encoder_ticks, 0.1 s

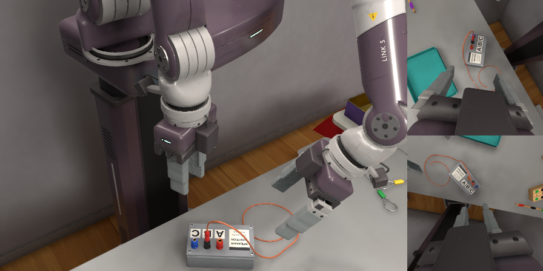R joints 13 -5 51 120 -1 13 -25, 279 -240 1012, 0 0 -100, 22 -98 0, 35. L joints -29 74 -13 85 -138 -55 40, 396 -133 950, -43 -39 -82, -67 74 -1, 94. Torso joints 826. Camera 663 -593 1527, -54 55 -64, 71 71 0
2195,1992,2632,3415,2040,2196,1767,35,1722,2894,1898,3013,474,1422,2499,94,826

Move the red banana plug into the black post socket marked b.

done
